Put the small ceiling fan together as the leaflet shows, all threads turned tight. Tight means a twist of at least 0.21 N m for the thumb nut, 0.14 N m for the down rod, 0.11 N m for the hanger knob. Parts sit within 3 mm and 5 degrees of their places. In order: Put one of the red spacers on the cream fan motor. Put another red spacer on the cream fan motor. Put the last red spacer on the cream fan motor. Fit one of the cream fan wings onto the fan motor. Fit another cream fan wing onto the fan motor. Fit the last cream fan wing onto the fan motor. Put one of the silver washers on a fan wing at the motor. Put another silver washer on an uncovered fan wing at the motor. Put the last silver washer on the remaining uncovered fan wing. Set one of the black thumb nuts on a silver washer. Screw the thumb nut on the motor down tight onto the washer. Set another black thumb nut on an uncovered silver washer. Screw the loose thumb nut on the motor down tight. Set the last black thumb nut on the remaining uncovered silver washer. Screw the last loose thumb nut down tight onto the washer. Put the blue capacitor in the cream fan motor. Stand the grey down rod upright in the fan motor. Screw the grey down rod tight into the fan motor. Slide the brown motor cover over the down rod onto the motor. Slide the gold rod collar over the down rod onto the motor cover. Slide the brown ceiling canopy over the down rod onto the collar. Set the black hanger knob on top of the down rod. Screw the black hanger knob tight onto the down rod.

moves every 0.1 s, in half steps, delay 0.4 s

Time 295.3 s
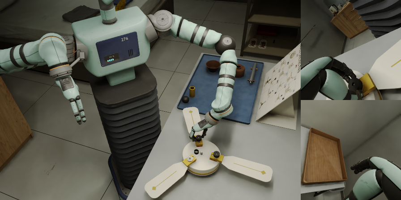C543 R428654407500600500538500408080t513490603i518589604m503590605e350632448 L530763463500600500596500528021t513477604i518443605m503442604e565682528

Lt502483495i499512497m500504499
Lt502481493i499514495m501505498
L498500500t502478492i499515495m501505498
L498502500500502500500t502477491i499516494m500506498
L498502500500508500500
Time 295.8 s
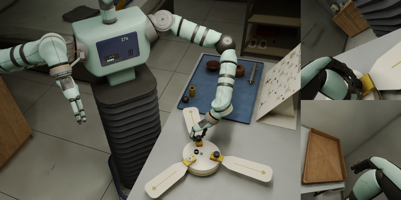C543 R428654407500600500538500408080t513490603i518589604m503590605e350632448 L530763463500600500596500528020t513476604i518444605m503444604e565682528

L498502500500520500500e492504481
L500502500500536500500
L500502500500548500500
L498502500500554500500
L497502503500548498500t496478492m501504499
